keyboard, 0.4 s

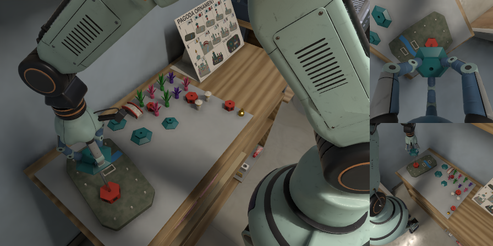R -228 504 346, -2 100 0, -31 -1 -95, 44, tips 0 -30 146, 26 14 147, -26 15 147. Base. Camera 1516, 0 75 66, 100 0 0

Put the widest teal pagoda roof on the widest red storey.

> f15 x15 thumb 0 -1 0
